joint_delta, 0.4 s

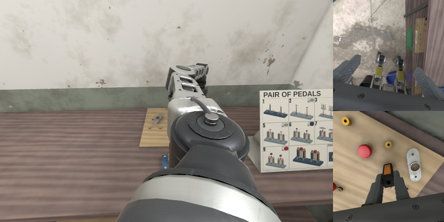R joints 91 70 101 36 80 83 -70, 80 -791 72, 0 -1 -100, -57 -82 0, 21. L joints 137 21 -114 75 -48 98 -132, 452 108 357, 0 0 -100, 0 -100 0, 110. Torso joints 410. Base. Head -74 32. Camera 64 -86 456, 23 -82 -52, -96 -27 0

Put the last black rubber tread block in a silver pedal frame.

R546468428568518522495489 L500501500500500500499500 B500500500 E501500
